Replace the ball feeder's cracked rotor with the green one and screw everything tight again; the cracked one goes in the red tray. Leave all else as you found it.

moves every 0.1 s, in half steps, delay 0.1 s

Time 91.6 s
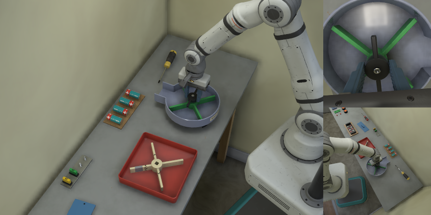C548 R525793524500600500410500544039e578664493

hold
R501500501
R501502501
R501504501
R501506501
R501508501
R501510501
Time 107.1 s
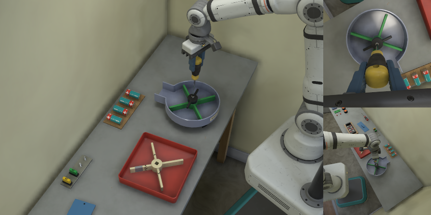C548 R526751524500600500426500433031e599654481

R499506499500548500500
R496506499500594500500
R496506499500622500500
R493506499500628500500
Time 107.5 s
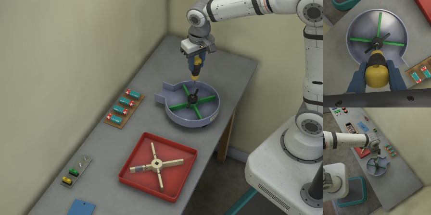C548 R526751523500600500405500468031e599654481

R494504500500628500500
R494504500500628500500
R496504501500628503500
R496504501500628503500
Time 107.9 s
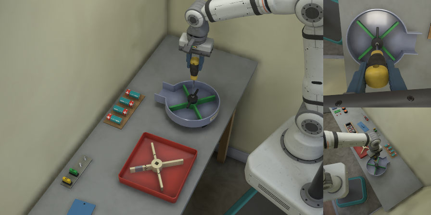C548 R525751523500600500415500553031e598654481

R496504504500628503500
R496504504499628501500
R497504506499628501500
R499504504500628503500
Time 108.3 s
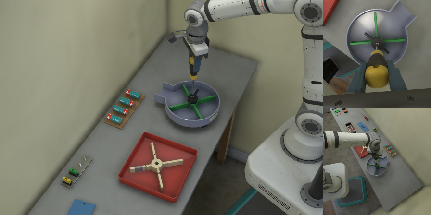C548 R524751524500600500487500599031e597654481

R500504506500628503500
R500504506501628501500
R501504504500628503500
R503504503501628501500
